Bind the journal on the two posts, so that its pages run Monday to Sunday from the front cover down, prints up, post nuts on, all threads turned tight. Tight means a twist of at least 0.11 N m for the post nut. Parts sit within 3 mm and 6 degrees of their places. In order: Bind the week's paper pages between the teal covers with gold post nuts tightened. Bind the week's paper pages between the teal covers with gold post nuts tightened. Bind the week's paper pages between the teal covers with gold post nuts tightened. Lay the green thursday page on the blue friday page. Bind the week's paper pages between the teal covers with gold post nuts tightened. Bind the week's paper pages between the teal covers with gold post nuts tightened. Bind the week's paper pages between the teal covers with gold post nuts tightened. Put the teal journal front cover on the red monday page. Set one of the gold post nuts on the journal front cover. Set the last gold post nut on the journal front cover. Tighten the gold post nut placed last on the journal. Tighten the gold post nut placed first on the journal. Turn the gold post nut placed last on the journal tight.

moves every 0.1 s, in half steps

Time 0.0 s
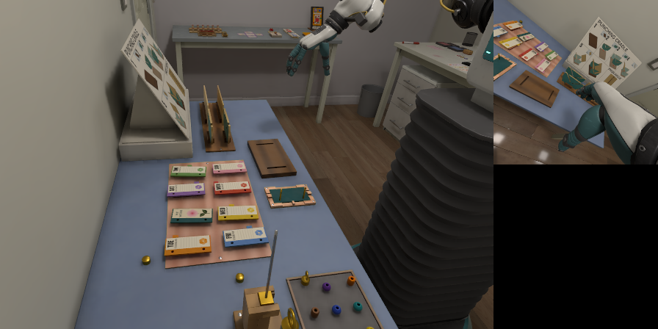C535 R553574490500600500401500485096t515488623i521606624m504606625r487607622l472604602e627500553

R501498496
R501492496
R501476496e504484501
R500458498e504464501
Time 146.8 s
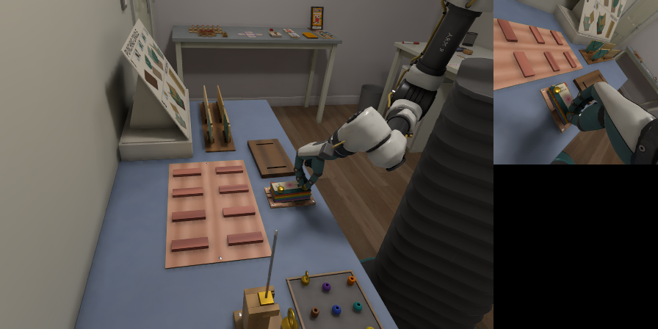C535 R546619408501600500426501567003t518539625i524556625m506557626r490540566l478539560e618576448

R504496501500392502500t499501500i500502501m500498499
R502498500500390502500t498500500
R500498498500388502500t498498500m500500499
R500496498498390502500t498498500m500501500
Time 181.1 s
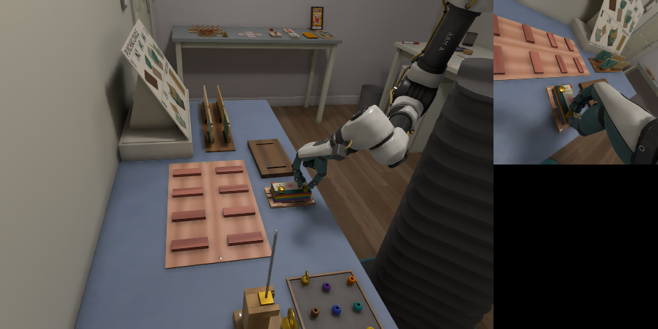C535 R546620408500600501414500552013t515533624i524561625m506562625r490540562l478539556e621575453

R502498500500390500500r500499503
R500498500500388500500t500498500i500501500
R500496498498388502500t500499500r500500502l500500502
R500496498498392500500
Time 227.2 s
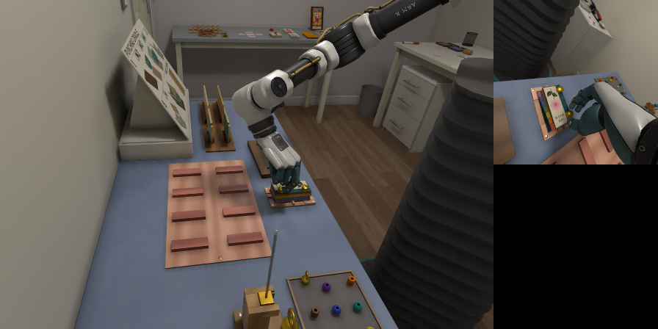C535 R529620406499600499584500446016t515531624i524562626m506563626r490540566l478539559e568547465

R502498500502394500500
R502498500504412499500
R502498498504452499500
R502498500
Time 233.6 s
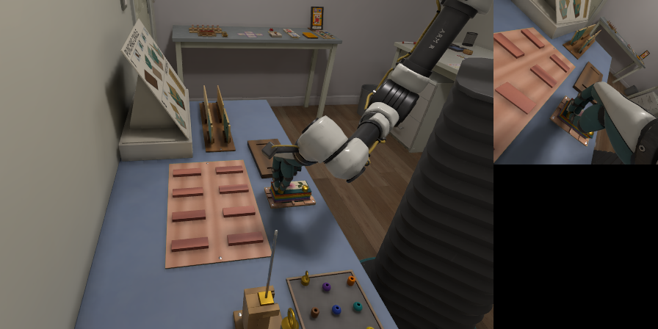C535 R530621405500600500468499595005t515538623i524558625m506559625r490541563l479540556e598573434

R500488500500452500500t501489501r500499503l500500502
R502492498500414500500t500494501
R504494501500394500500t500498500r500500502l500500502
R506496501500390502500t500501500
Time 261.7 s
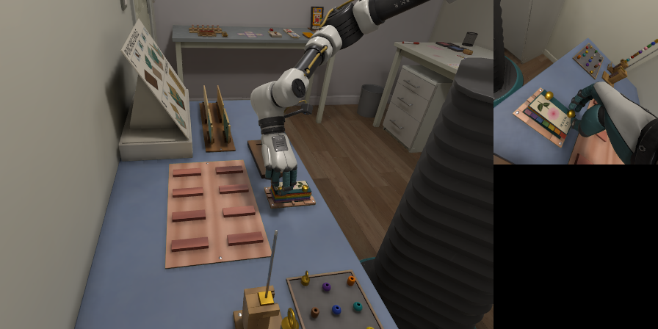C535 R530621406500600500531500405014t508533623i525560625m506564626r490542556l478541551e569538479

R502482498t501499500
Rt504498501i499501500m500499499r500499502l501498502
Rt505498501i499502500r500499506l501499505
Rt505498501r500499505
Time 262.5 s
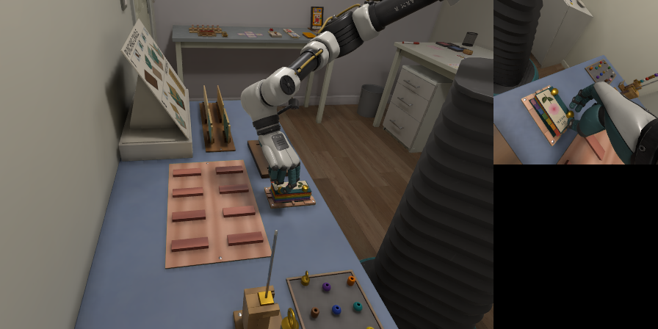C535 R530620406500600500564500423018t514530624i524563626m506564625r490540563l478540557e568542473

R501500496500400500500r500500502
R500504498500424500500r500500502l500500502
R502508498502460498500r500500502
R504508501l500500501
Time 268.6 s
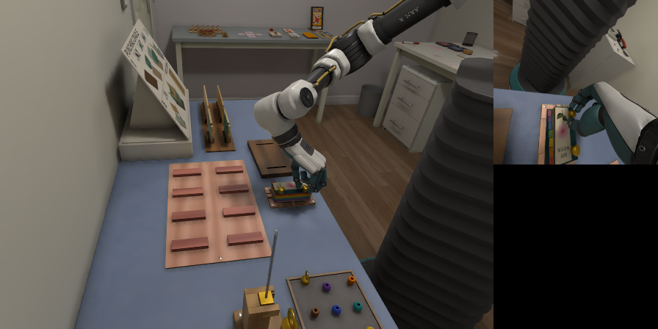C535 R546623408500600500595500468017t515531624i524563625m506563625r490540566l478539559e574552467

hold
hold
R498498500t500505500i500496500m500496500
R496500499
R498504500i500496500m500495500
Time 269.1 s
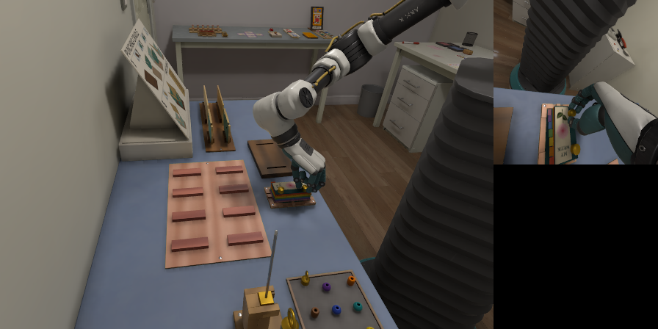C535 R545623408500600500595500468012t515534624i524561625m506560625r490540566l478539559e574552466

R500506500t500504500i499501500m501500500
Rt501510497i498494498m500496498r500500499l501500499
R500504500502504500500t502521492i497488496m499490495r500500497l501501498
R502504500502522500500t504530485i497482493m499485492l501500497
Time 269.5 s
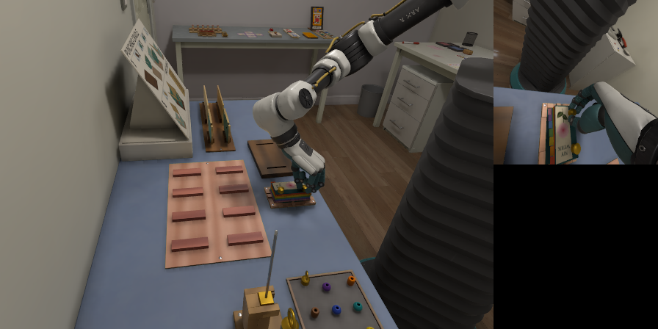C535 R545623408500600500594500467008t515537624i524561625m506559625r490540565l479539558e574552466

R502504500500540500500t504528486r500500497l501500497
R502504500500548500500t505528487r500500497
R502502500500550502500t506528487m499487494r500500497l500500498
R502502500500552502500r500500497l500500498
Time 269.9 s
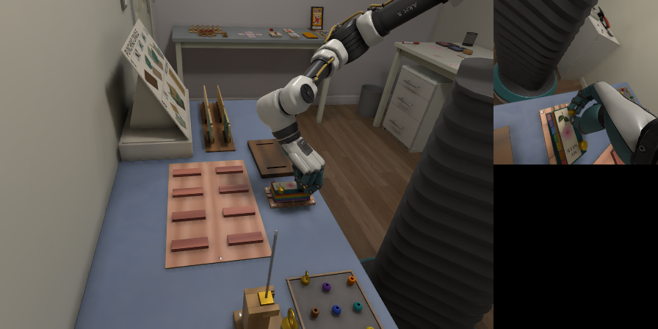C535 R545623408500600501582500443006t512538623i524559625m506558624r490540561l479539555e573545475

R502502500500552500500
R500502500500552500500t510528487m499485493r500501497l500501498
R500502498500552502500
R500502498500552502500
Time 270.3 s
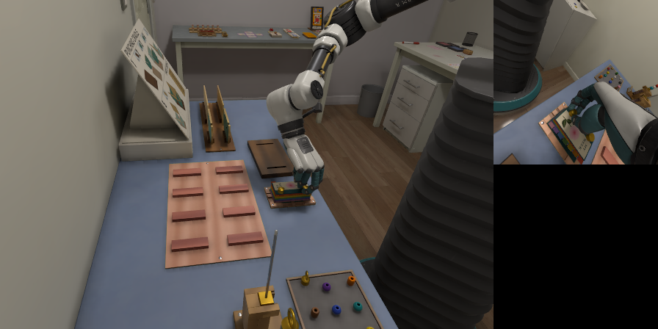C535 R546623409500600501556500417004t508539622i524558624m504558625r490540558l479540553e572535483

R500502500500548500500t514526488m501484492r499501499l500501499
R498502500500532500500
Rt518525488m501483491r500501499l500501499
hold
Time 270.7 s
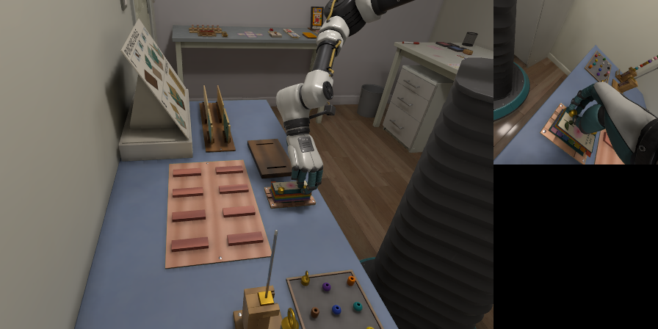C535 R546623409500600500532500405003t506540622i524557624m505559625r490541557l478541552e571531486

hold
R498498500502498502500t515520492i497489496m500487493r500501499
R498496500502494502500t505507498i499496499m500495498r499500500
R498494498502494500500t500499500i500501500m500501500r500499500
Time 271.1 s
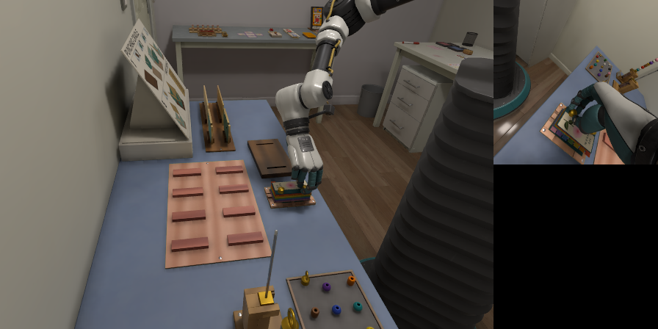C535 R546623409500600500534500406004t507539622i525558625m505559625r490542556l478541551e571531486

R501490496500494500500t500497500i500503500m500503500
R501484496500494500500t500496500i500504500m500505500
R503478496500492500500m500503500
Rt501497500i500501500m500501500r500500501l500500501
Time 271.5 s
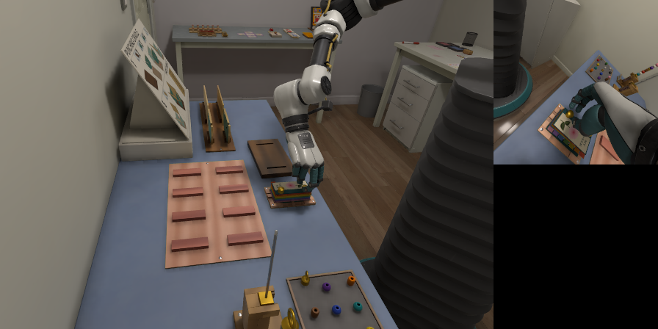C535 R546620408500600500539500408012t506535622i525562625m505563626r490541556l478541551e568527486

Rt505496501i499499500m501500500r500499504l500499504
Rt506496502i499500501l500499503
R500496498t506497502r500500506l501498505
hold
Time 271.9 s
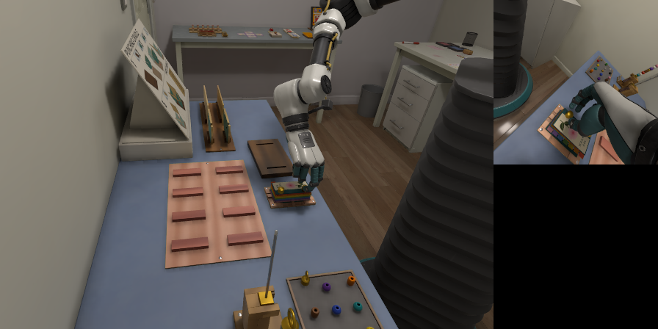C535 R546620408500600500539500408017t513531624i524562626m506563625r490540562l479539556e568526486

R500494498t502494501i500506500m501506500r500500504l501499504
R500484498500498500500t501482500i500518500m501517500l500500502
R500468498500496500500t501478500i500522500m500521500r500500502
R491452496502490500500l500500501
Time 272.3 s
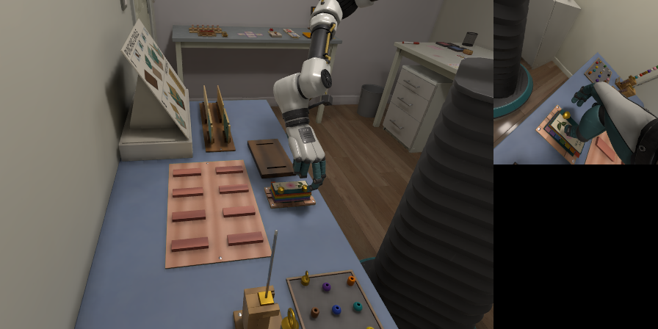C535 R545616409500600500541500409054t515512625i524582626m506582626r490540566l479539559e564520485

R481442494502482500500
R465434489500476500500t500498500
R454432487500472500500
R453436489500476498500
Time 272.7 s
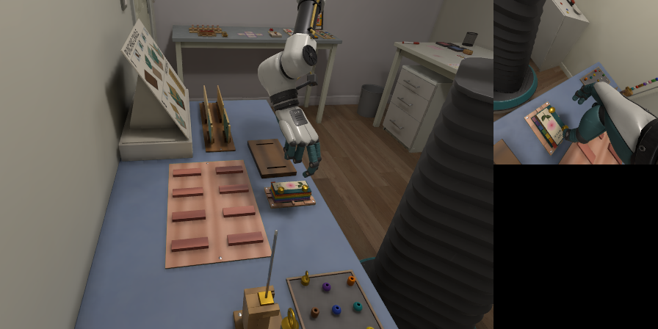C535 R538604407499600500555501416062t515508625i524586626m506586626r490540566l479539560e553503476

R463446493500482498500
R472460497
R482470497
R493482496
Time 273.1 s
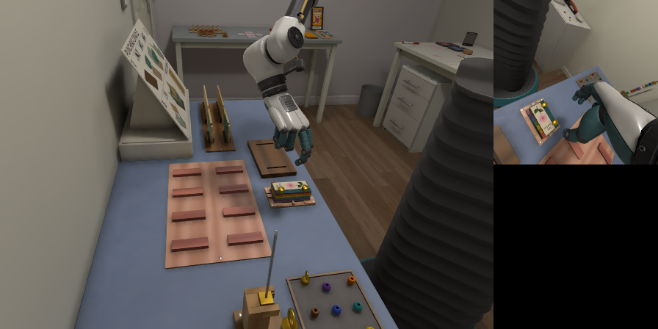C535 R531595405500600500561500421062t515508625i524586626m506586626r490540566l479539560e553502476

R498492498
hold
hold
hold
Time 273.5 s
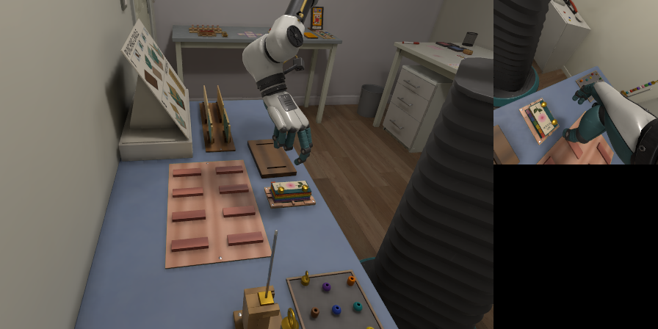C535 R531595405500600500561500421062t515508625i524586626m506586626r490540566l479539560e553502475

hold
hold
hold
hold
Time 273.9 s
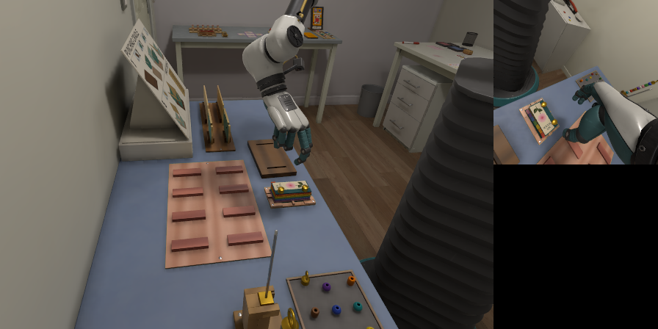C535 R531595405500600500561500421062t515508625i524586626m506586626r490540566l479539560e553502475

done
